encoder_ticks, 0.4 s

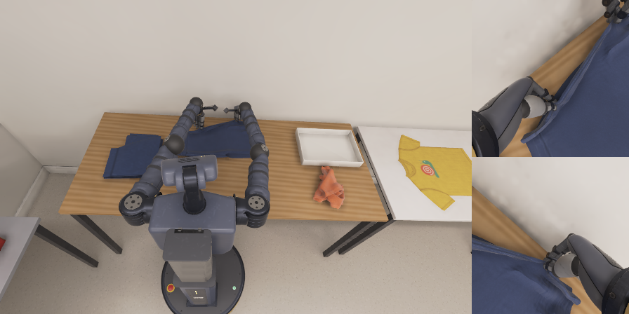R joints 80 11 -62 30 57 -55 8, 806 -180 45, 4 1 -100, 99 15 4, 0, tips 17 42 125, 21 53 126, 6 51 127, -13 47 122, -28 49 109. L joints 88 -14 -47 3 41 -73 17, 723 41 44, -33 0 -94, -94 0 33, 0, tips 16 -45 125, 22 -56 127, 2 -50 125, -13 -47 122, -27 -49 109. Torso joints 576. Base. Camera -324 -88 1152, 60 -6 -80, -1 -100 7
2953,2177,1347,2384,2699,1426,2137,0,17,42,125,21,53,126,6,51,127,-13,47,122,-28,49,109,3045,1886,1510,2083,2518,1220,2245,0,16,-45,125,22,-56,127,2,-50,125,-13,-47,122,-27,-49,109,576,0,0,2048

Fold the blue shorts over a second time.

2952,2181,1347,2389,2698,1426,2138,0,16,37,122,21,62,126,4,63,125,-13,62,122,-29,66,110,2983,1954,1495,2274,2499,1151,2315,0,16,-39,123,21,-60,125,3,-60,125,-13,-62,122,-29,-65,110,575,0,0,2048
